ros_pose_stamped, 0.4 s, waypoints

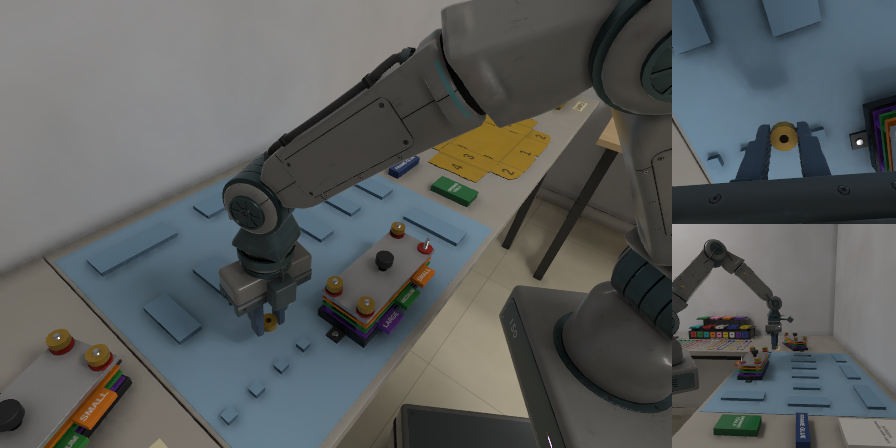R 566 11 64, 1 -1 -100, -72 -69 0, 24. Base. Camera 483 361 543, 0 -77 -63, -99 -8 9
pose: {position: {x: 0.5658, y: 0.0106, z: 0.0637}, orientation: {x: 0.919, y: -0.393, z: 0.004, w: 0.001}}
gripper: {position: 0.0238}
base: {forward: 0.0000, left: 0.0000, turn_left: 0.000}

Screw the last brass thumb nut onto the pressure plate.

pose: {position: {x: 0.5179, y: -0.0260, z: 0.1231}, orientation: {x: 0.995, y: -0.099, z: 0.003, w: 0.000}}
gripper: {position: 0.0127}
base: {forward: 0.0001, left: 0.0000, turn_left: 0.000}
